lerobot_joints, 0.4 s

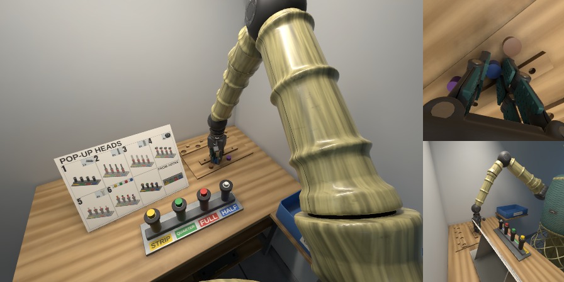R joints 127 11 0 99 -13 -28 46, 760 -319 40, 0 0 -100, 69 73 0, 22. Torso joints 652. Base. Camera 130 -33 712, 72 -30 -63, -38 -93 0
{"j1.pos": 126.9, "j2.pos": 11.1, "j3.pos": -0.5, "j4.pos": 98.6, "j5.pos": -13.2, "j6.pos": -28.4, "j7.pos": 45.9, "grip.pos": 19, "t1.pos": 651.8, "forward.pos": 0.0, "left.pos": 0.0, "turn_left.pos": 0.0}

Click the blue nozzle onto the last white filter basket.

{"j1.pos": 132.5, "j2.pos": 11.5, "j3.pos": -0.2, "j4.pos": 101.5, "j5.pos": -15.4, "j6.pos": -31.1, "j7.pos": 45.0, "grip.pos": 11, "t1.pos": 651.5, "forward.pos": 0.0, "left.pos": 0.0, "turn_left.pos": 0.0}
